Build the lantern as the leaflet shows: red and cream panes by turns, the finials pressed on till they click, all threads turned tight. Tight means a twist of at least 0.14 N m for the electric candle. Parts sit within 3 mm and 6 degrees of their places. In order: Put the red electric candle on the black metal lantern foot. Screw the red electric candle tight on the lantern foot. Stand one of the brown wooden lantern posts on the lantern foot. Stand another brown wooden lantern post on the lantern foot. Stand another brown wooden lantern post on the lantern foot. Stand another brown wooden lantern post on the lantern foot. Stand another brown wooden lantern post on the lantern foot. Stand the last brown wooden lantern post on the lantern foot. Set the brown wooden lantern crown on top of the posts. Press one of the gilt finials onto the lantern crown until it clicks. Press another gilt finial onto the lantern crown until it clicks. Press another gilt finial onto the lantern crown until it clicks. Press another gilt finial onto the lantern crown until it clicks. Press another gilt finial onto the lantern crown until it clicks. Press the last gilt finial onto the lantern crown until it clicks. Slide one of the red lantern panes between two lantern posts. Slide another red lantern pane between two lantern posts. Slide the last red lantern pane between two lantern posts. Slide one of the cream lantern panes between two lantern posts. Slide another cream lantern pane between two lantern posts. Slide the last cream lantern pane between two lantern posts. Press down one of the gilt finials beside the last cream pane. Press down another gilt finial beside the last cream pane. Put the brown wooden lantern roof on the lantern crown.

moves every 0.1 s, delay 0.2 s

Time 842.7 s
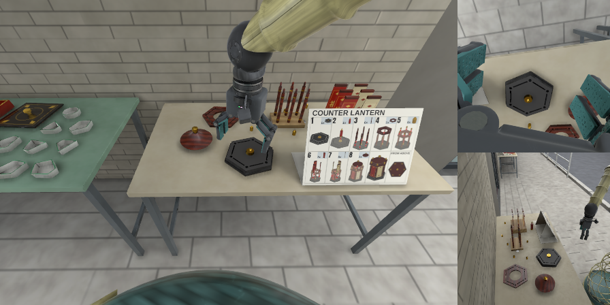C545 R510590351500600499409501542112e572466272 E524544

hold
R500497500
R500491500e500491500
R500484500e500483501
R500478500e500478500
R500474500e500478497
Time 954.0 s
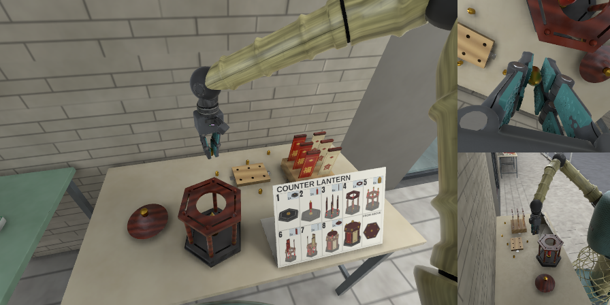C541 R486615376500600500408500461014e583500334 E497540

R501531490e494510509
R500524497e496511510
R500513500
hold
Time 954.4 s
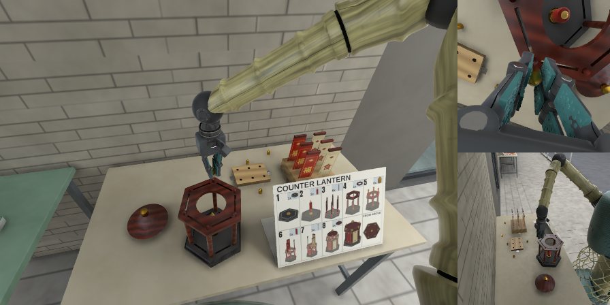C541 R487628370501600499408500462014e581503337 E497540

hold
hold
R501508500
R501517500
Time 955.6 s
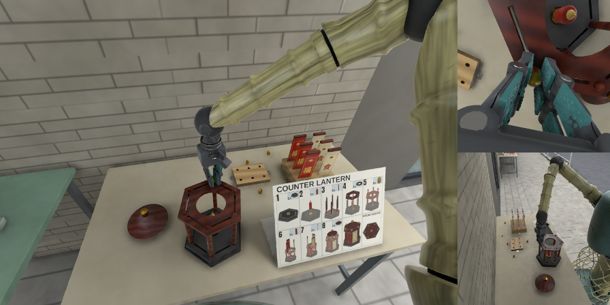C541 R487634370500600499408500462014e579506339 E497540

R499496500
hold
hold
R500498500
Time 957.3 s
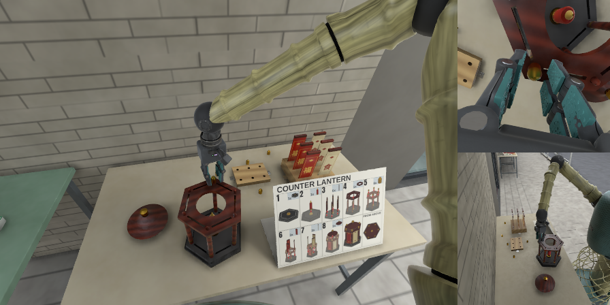C541 R487624370500600500408500462032e581502336 E497540

R521466512e525492485
R530476517500500500500e530498487
R535490520e531505492
R537505521e527510497
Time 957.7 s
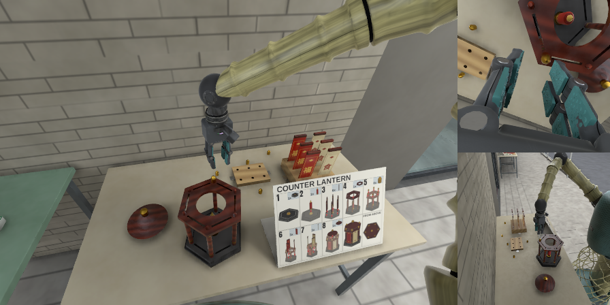C541 R498610376500600500408500462038e592499329 E497540

R533522520e520515503
R528535517e514519508
R525542515e510521511
R525546514e509523513
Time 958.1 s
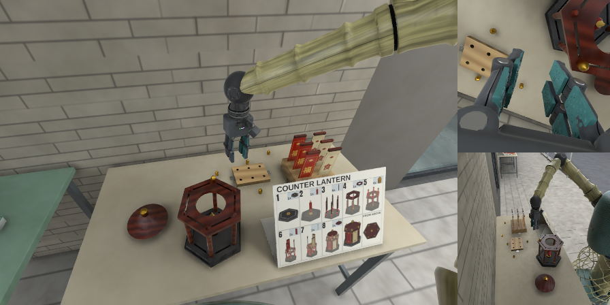C541 R512622384500600499408500462038e602505330 E497540

R525546514e508523512
R525546514e509524511
R524546514e507525512
R524546514e506526512
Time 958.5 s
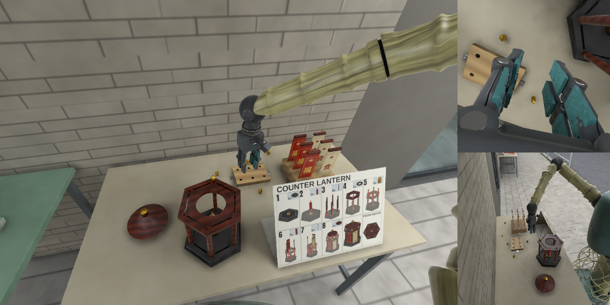C541 R522640389500600499408500462038e606516336 E497540

R525546515e506527511
R524546514e506527511
R521544512e504527511
R517541510e502525510
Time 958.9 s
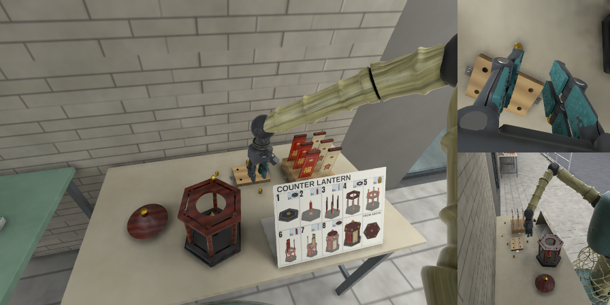C541 R534664396500600499408500462038e609529341 E497540

R510535506
R502526502
R499513500
R499503499
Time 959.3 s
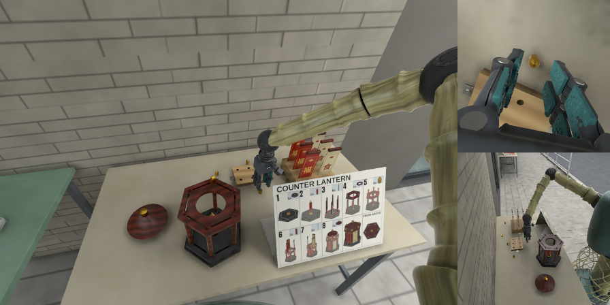C541 R538677398500600499408500462038e608538345 E497540

hold
hold
R500510500
R500519499e497513506
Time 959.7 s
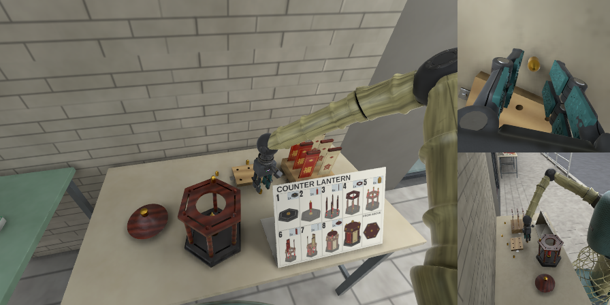C541 R538678398500600499408500462038e608538346 E497540

R500521499
R500518499
R500510499
hold
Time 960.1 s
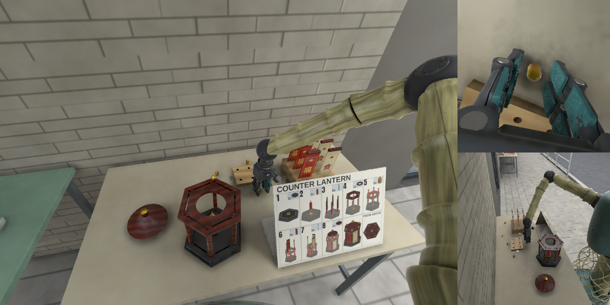C541 R538686398500600499408500462038e606543348 E497540

R499500500
R499500500500500500462
R500500500
hold
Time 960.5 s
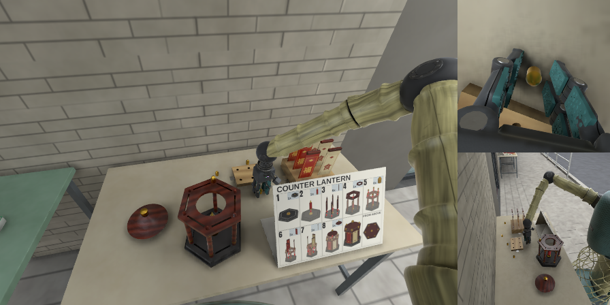C541 R538687398500600499408500462036e606543349 E497540

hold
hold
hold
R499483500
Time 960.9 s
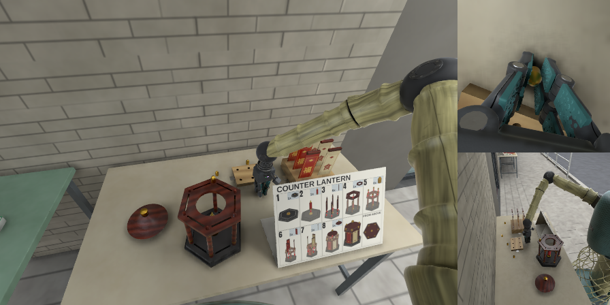C541 R538687398500600499408500462014e606543349 E497540

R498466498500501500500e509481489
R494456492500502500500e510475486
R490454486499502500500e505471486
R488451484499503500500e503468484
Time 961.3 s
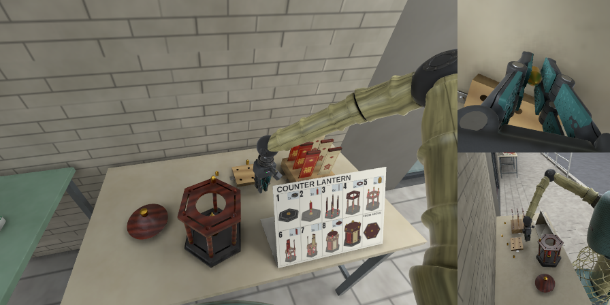C541 R537675397500600500407500463015e609536345 E497540

R487451483499504500500e503469483
R487450483499503499500e503469483
R486450483500503499500e502471483
R486451483500504500500
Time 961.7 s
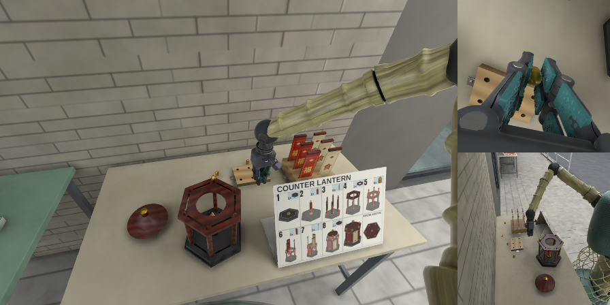C541 R532653390500600499405500468014e610522337 E497540

R486451482499504500500
R486450483499503500500e501474481
R486451483499503500500e502477481
R486454482499504500500e500477481
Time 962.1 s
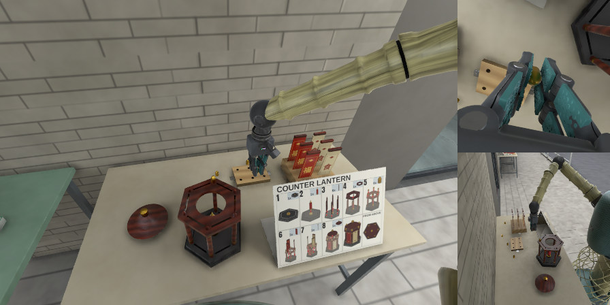C541 R526631382500600500404500473014e611509328 E497540

R484458479499504500500e497477482
R479468474499505500500e492478486
R476482469499506500500e486481491
R474498468500507500500e481485497
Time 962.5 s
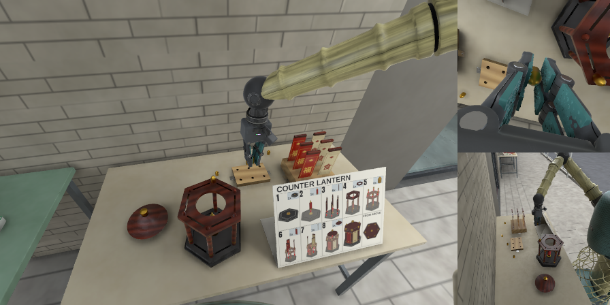C541 R518613373500600499402500479014e609498320 E497540

R475511469500506500500e477490503
R480525475499505500500e476496510
R486533483499504501500e478503514
R492532491e484507514
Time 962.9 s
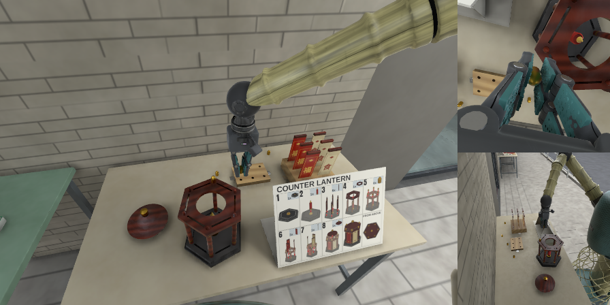C541 R507620359501600499401501489014e599493321 E497540

R498525497e490508512
R500513499500500500500e496505507
hold
hold
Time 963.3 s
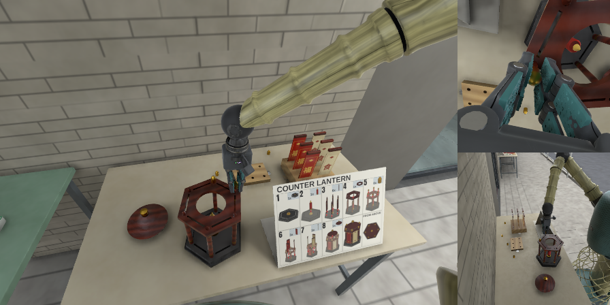C541 R506629358500600499400500490014e594496326 E497540

hold
R500506500
R500512500
R499513500
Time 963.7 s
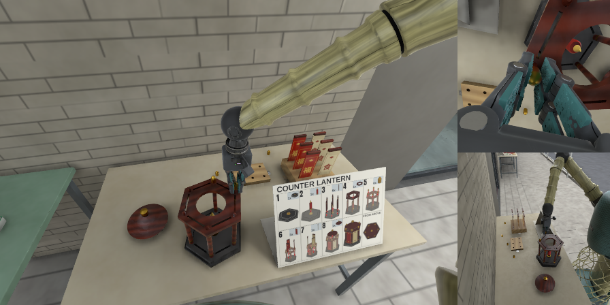C541 R506630358500600499400500490014e594496327 E497540

R499511500
R500511500
R500510500
R500510500e498505505
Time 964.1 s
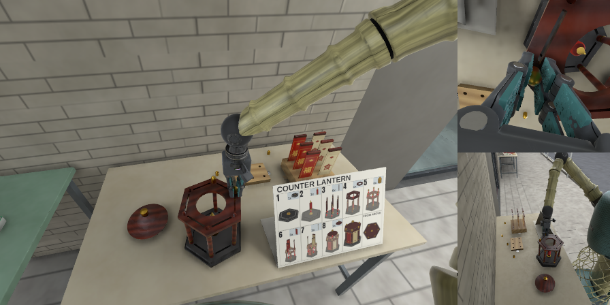C541 R506634358500600499400500490014e591497329 E497540

Re499505504
R500503500
R500498500
R500495500
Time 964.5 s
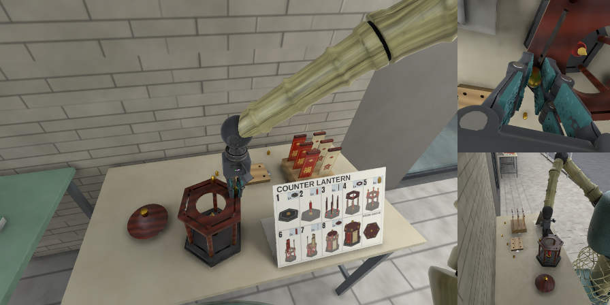C541 R506634358501600499400501490014e591498329 E497540

R499494500
hold
hold
R500498500
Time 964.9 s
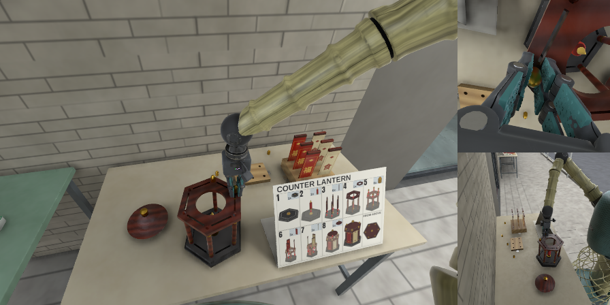C541 R506633358501600499400501490014e591497328 E497540

hold
hold
hold
hold
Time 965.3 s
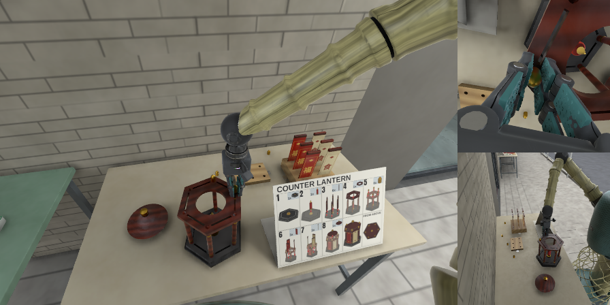C541 R506633358501600499400501490014e591497328 E497540

R500501500
R500503500500500501518
hold
hold
hold
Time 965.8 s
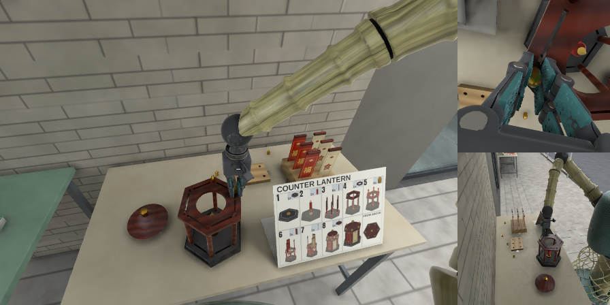C541 R506634358500600499400500490032e591497329 E497540

hold
hold
R499484500e507495493
R499467500e513490485
R499458504e514488483
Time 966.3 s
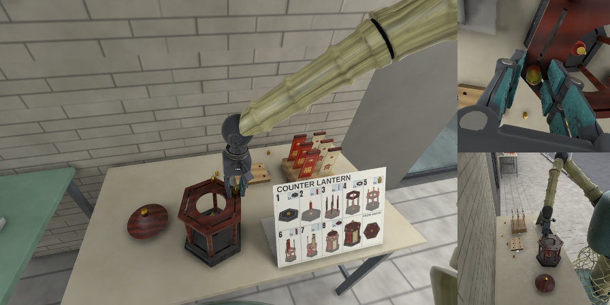C541 R506631357500600499400500490032e593496327 E497540

R497458510500500499506e511491486
R494466521e504496494
R491475532e497502503
R488489539500500500500e490508513
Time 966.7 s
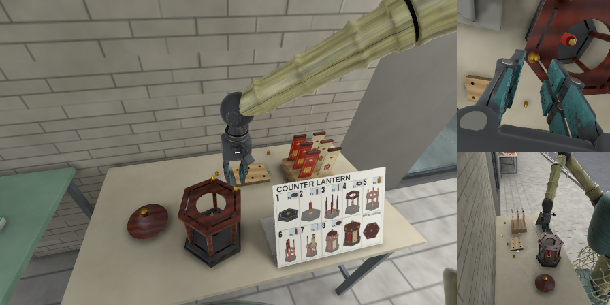C541 R504614363500600499400500490038e597492322 E497540

R488503541e484513520
R489519539e481517524
R489530535e480522526
R490537534e479525527
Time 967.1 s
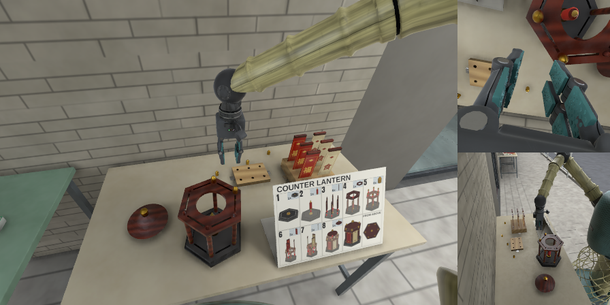C541 R500612378500600499400500490038e591498329 E497540

R490540535e479527527
R490541535e479529526
R490541535e479531525
R490540535e479532524
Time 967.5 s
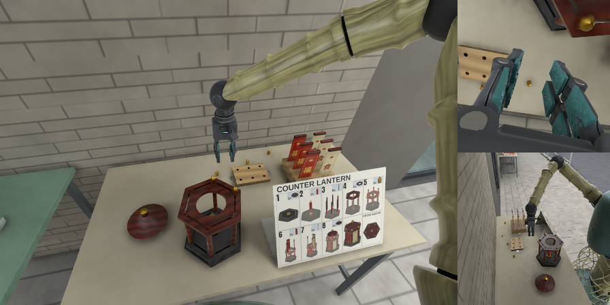C541 R496629393501600498400500490038e582510342 E497540

R490541535e479534523
R490541534e479535521
R490541534e479537520
R489541535e478539519
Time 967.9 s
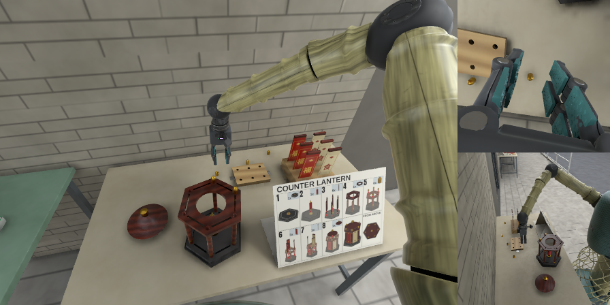C541 R492646409501600498400501490038e573526352 E497540

R490541534e479540517
R492541528e481538514
R494539520e484533510
R497533510e489525507
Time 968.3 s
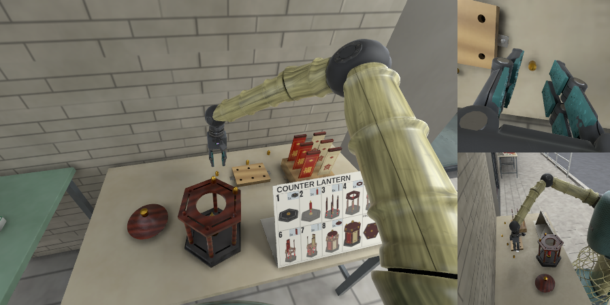C541 R488664424501600498400501490038e564544360 E497540

R499526503
R499514500
hold
R500500500
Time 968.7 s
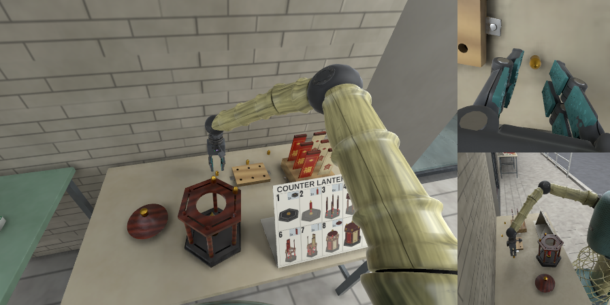C541 R487677428501600499400501490038e560552362 E497540

hold
hold
hold
R500509499
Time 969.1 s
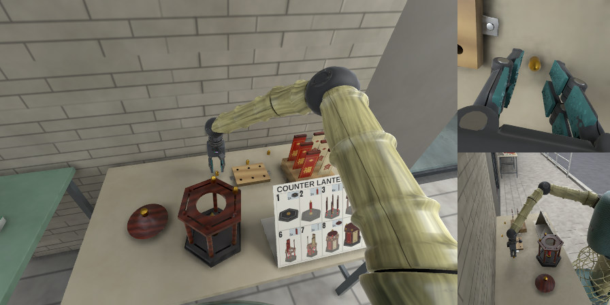C541 R487678428501600499400501490038e560552362 E497540

R499519498
R499523499
R500519500
R500509500
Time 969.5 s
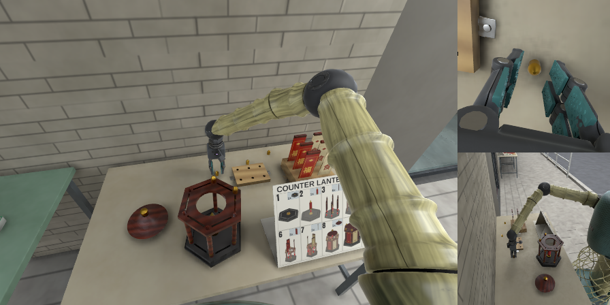C541 R487683427501600499400501490038e558556363 E497540

R500502499
hold
R499500500500500500462
R499500500e504503500
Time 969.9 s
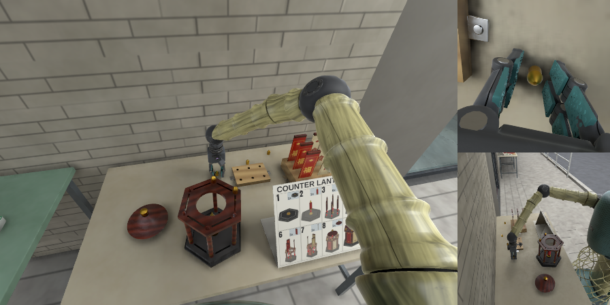C541 R487687428501600499400501490038e558557363 E497540

Re503502500
hold
hold
hold
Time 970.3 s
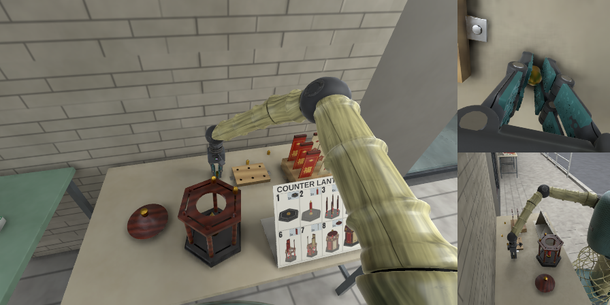C541 R486687427501600499400500490014e558558363 E497540

hold
hold
R500484499
R500468497
R497458490e509470493
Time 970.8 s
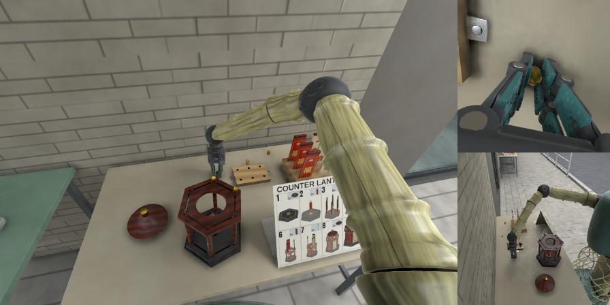C541 R487686427501600499400501490014e559556363 E497540

R494458481e510467491
R493458475e508463489
R492458470e507463488
R491458468e507463486
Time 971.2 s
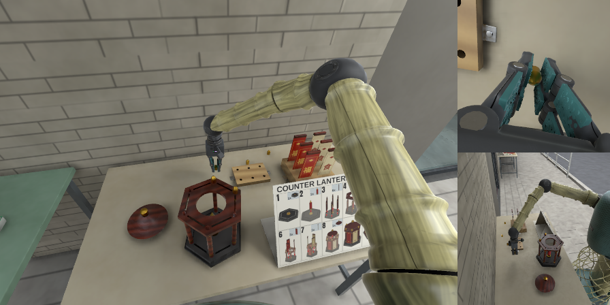C541 R484666420500600500400500490014e562540359 E497540

R491457468e506464485
R491458468499501500500e506465484
R491458468e506467484
R491457468
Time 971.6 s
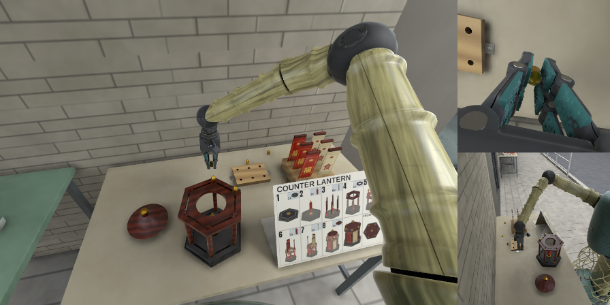C541 R481650408500600500400500491014e565524352 E497540

R491458468
R491458468e505471482
R491458468e506473482
R491459469e505474481
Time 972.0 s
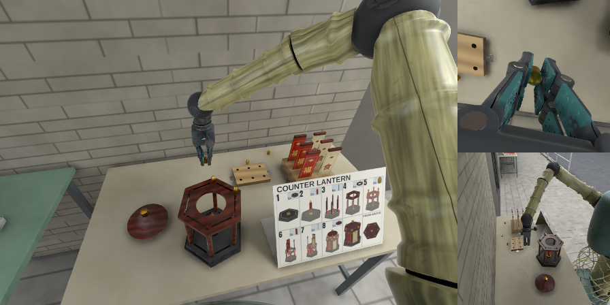C541 R477629392500600500400500491014e567509344 E497540

R491463469e503476481
R490472466e500478483
R489484462e497482486
R489499461e492487491
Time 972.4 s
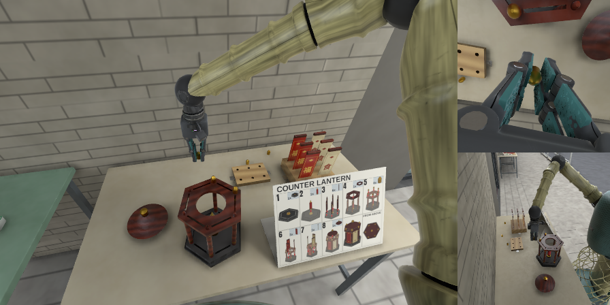C541 R473614380500600500400500491014e568497335 E497540

R490512463e488493495
R491526470e485500502
R493534479e483506507
R497531489e486509508
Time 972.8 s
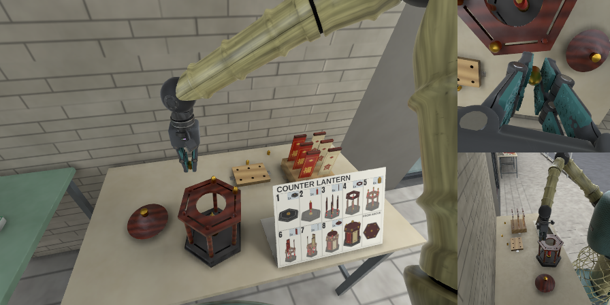C541 R468618363501600500400501491014e563494333 E497540

R499524497e491509507
R500512499
hold
hold
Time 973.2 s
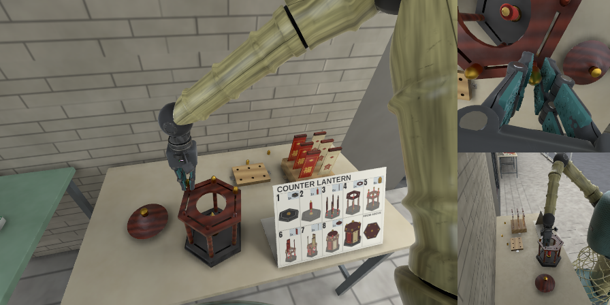C541 R467628360500600499400500491014e559497336 E497540

R500500500
R500501500
R500506500
R500511500
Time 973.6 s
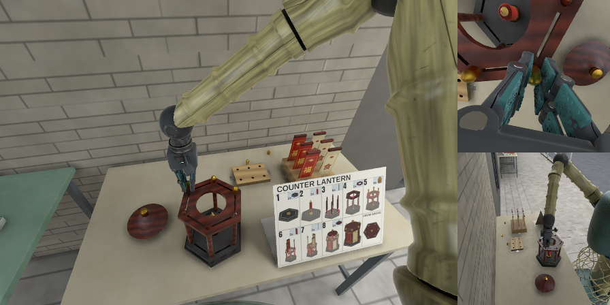C541 R467628360500600500400500491014e559497336 E497540

R500513500
R500512500
R500510500
R500510500
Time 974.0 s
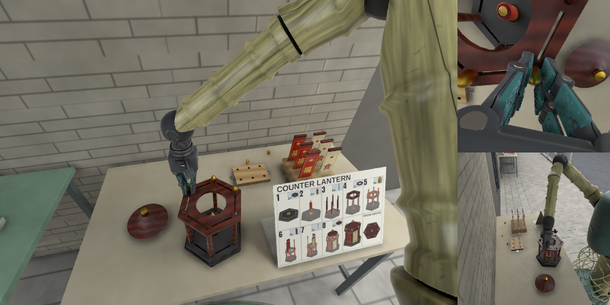C541 R467633360500600500400500491014e556498337 E497540

R500511500
R501510501e499506505
R501504501
R501498500
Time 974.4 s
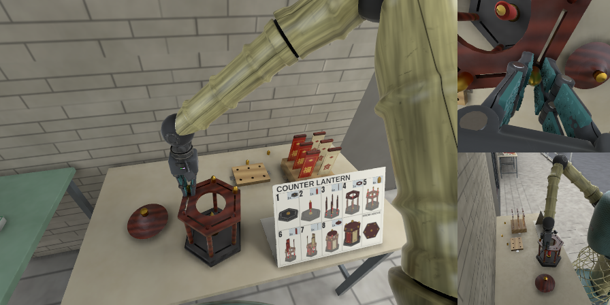C541 R467634360500600500400500491014e556499338 E497540

R500496500
R500494500
R500495500
hold
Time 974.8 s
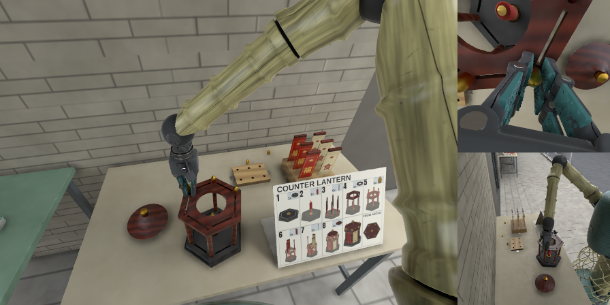C541 R467634360500600500400500491013e557499337 E497540

hold
R499500500
R499502500500500499518
hold
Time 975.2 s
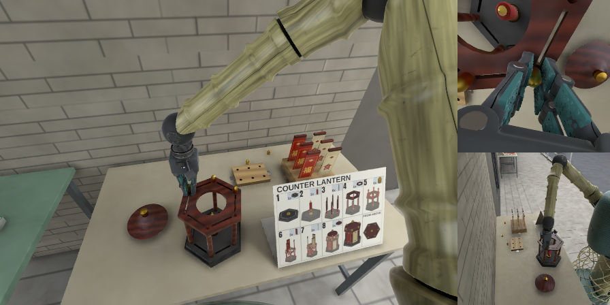C541 R467633360500600499400500491013e557499337 E497540

hold
hold
hold
hold
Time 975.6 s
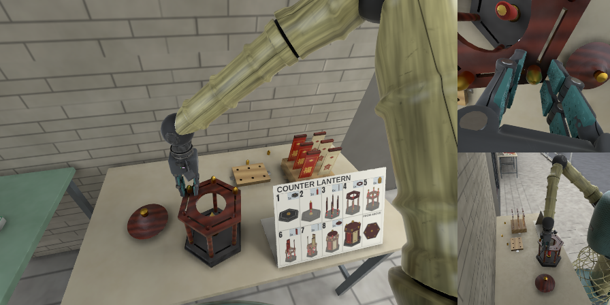C541 R467634360501600499400501491032e556499338 E497540

R500483500e510494495
R501465500e517488489
R503457504e521486487
R507459510e522489489
R512466521500499500500
